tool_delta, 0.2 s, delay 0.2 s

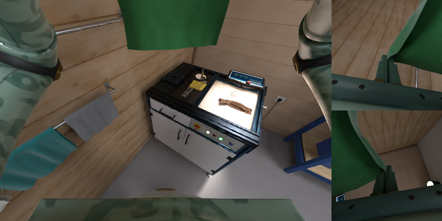R 103 -96 312, -1 -15 99, 0 -99 -15, 2. L -101 -96 315, 0 -14 99, 0 99 14, 2. Base. Head 0 49. Camera 1532, 0 75 66, 100 0 0

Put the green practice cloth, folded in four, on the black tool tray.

R499500500500500500502 L501500500500500500502 B526503471 E500500
